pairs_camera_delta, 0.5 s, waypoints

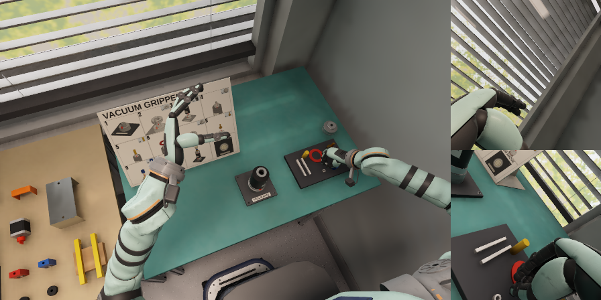R 363 49 983, -4 44 90, -59 -73 34, 4, tips 13 30 105, 18 46 105, 3 47 106. L -25 -68 495, 87 -48 15, 49 87 -6, 81, tips 13 10 103, 18 -89 104, 3 -89 105. Base. Camera 953, 4 -44 -90

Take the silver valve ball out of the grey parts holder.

R: position x=-89 y=-13 z=-80 rotation rx=+0.0 ry=-0.1 rz=+0.0 grip=-4 thumb thumb_x=+0 thumb_y=+8 thumb_z=-2 index index_x=-1 index_y=-4 index_z=-1 middle middle_x=+0 middle_y=-4 middle_z=-2 | L: position x=-1 y=+1 z=+0 rotation rx=+0.0 ry=+0.1 rz=-0.1 | base forward=+0 left=+0 turn_left=+0.0
